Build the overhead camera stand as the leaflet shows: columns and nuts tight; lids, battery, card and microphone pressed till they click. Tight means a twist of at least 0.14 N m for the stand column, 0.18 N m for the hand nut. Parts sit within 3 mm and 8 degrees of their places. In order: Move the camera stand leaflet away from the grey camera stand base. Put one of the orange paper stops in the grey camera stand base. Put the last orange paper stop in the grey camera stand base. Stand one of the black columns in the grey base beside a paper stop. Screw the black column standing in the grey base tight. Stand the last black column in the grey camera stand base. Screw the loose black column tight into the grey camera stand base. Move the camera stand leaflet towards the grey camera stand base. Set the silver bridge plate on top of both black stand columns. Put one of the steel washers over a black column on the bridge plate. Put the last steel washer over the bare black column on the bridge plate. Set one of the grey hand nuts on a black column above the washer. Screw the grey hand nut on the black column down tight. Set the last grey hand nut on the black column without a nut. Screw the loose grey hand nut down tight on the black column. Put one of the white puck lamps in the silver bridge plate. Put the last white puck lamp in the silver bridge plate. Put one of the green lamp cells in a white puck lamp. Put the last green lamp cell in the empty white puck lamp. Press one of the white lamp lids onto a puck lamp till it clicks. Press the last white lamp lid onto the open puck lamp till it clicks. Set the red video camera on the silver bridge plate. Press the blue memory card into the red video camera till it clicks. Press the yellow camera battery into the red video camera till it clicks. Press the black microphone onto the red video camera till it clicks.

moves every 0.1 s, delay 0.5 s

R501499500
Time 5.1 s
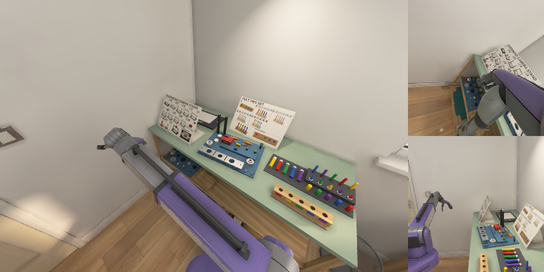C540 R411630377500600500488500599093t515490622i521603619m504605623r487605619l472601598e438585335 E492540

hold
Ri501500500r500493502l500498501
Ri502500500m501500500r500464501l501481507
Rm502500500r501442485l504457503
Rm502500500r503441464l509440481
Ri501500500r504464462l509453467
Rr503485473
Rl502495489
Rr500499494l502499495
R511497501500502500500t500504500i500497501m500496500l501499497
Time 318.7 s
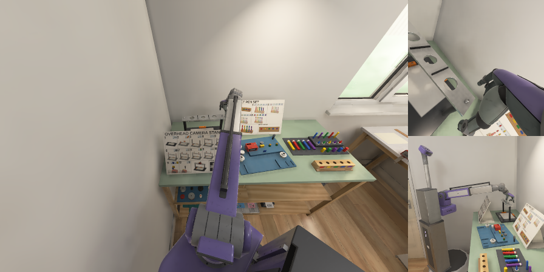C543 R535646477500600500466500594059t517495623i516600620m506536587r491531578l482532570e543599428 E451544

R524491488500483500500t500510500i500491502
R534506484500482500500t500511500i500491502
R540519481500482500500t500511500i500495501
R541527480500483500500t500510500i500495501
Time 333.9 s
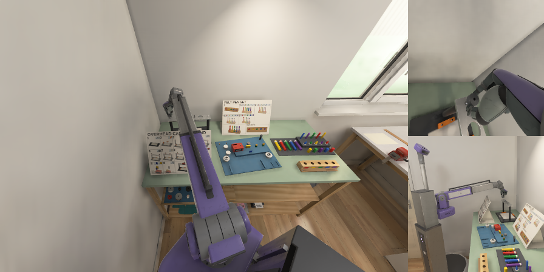C544 R433650468500600500425500566007t516527621i515565622m507533570r492529564l483531556e463603428 E451544

R501504499
R501502499
hold
hold
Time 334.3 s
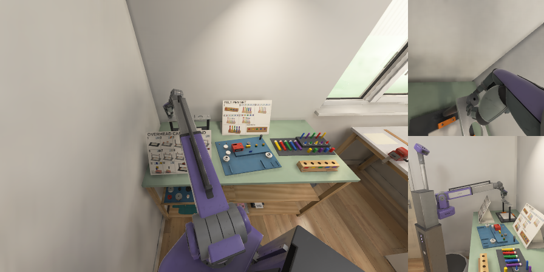C544 R433653468500600500425500566007t516527621i515565622m507533570r492529564l483531556e463605428 E451544

Rm500500501r500500501l500500501
Rt500499500i500501500m500500503r500500503l500500502
Rt499495500i500505500m500501504r500500504l500500503
Rt495496500i504504500m500501504r500501504l500500504
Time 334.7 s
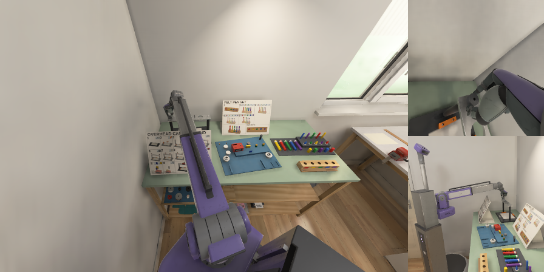C544 R433654468500600500425500566007t516527621i515565622m507533570r492529564l483531556e463607428 E451544

Rt489500500i511500500m500501504r500501503
Rt485505500i515495500r500501503l500500503
Rt487507500i513493500m500501503
Rt495509500i505492499r500500502
Rt504512499i496488498l500501501
Rt510514497i491485496m500500501r500500501l500501501
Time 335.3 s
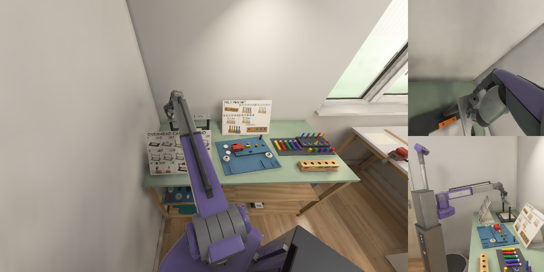C544 R433654468500600500425500566013t513523622i518569623m507534575r492530569l482531560e463607428 E451544

Rt513509499r500500501
Ri494489497m500500501l500500501
Rt513509498i494489497
Rt512510497i493489497m500500501r500500501
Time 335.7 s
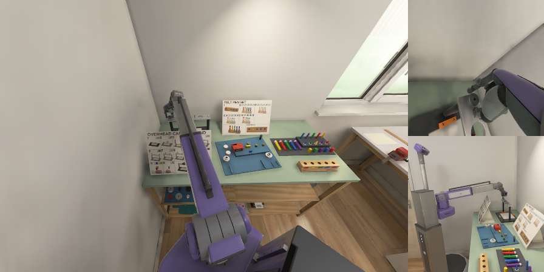C544 R433654468500600500425500566001t499532622i532561622m507534578r492530571l482531562e463607428 E451544

Rt513510496i492489496
Rt514511496i493488496l500500501
Rt514513495i494487496
Ri495486496
